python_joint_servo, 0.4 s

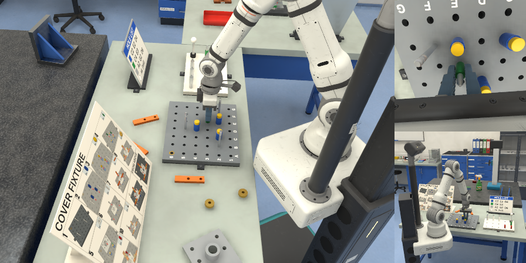R joints -39 28 127 0 25 -22, 377 260 903, 0 0 -100, -88 47 0, 15. Torso joints 543. Base. Camera -497 772 1816, 63 -34 -70, -44 -90 4
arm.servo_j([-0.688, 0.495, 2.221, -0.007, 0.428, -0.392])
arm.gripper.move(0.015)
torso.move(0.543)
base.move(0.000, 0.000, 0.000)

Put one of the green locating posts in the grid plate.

arm.servo_j([-0.688, 0.504, 2.222, -0.007, 0.418, -0.393])
arm.gripper.move(0.007)
